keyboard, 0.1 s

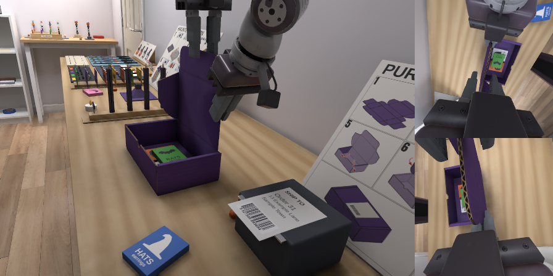R 34 171 514, -28 85 45, 86 1 51, 7. L -3 66 581, 5 100 1, -86 5 -52, 30. Base. Camera 318, 3 40 91, 100 -6 0

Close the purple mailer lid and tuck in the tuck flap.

R> x7 L> d5 r8 w4 l1 x11
